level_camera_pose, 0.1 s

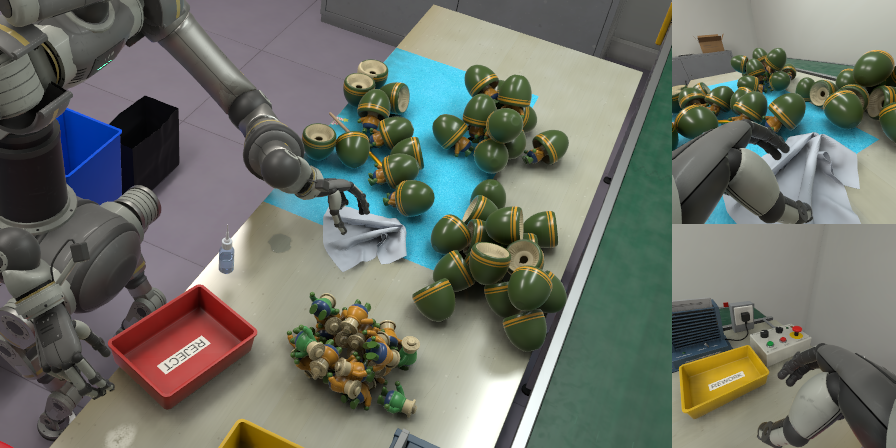R -215 1002 759, 57 82 10, 18 0 -98, 50, tips 13 8 104, 20 70 106, 5 71 105, -8 33 55, -18 33 50. L 162 1155 1284, 50 82 -29, -57 6 -82, 57, tips 12 -4 104, 20 -74 106, 6 -74 106, -8 -34 55, -18 -33 50. Camera 1959, 7 67 74, 99 -11 0
R446750440557582510518500402050t500500500i500500500m500500500r500500500l500500500 L540789571550582471443506418057t500500500i500500500m500500500r500500500l500500500

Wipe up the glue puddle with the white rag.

R446751440556582510518500402050t500501500i500499500l500500499 L543794569550582472443506418049t500495500i500503500m500505500
